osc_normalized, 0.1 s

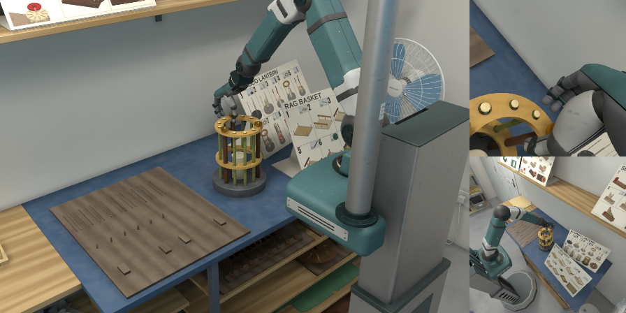R 634 -39 1089, 0 -11 -99, 100 6 0, 52, tips 15 14 124, 21 80 126, 4 81 125. Base. Camera -541 906 1764, 67 -56 -48, -65 -76 -2

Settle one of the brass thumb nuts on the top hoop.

[-0.007, -0.025, 0.013, -0.012, 0.004, 0.006, -0.24, 0.000, -0.006, 0.000, 0.000, 0.006, 0.000, 0.000, 0.007, 0.000, 0.000, 0.000, 0.000]
